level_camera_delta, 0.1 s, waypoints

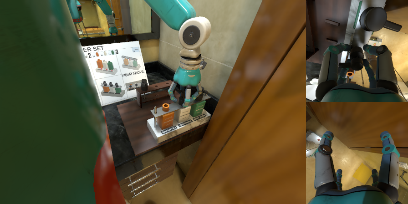R 368 -218 -372, 49 83 27, 47 1 -88, 126, tips 0 -73 123, 72 0 123, 0 72 123, -72 0 123. L 112 263 347, 2 100 0, 100 -2 -4, 43, tips 0 28 123, 28 0 123, 0 -28 123, -27 0 123. Base. Head 58 38. Camera 407, 0 62 79, 100 0 0

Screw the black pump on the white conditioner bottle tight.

R500500500 L501499500500500500501t500500500i501500500m500499500r499500500 B500500500
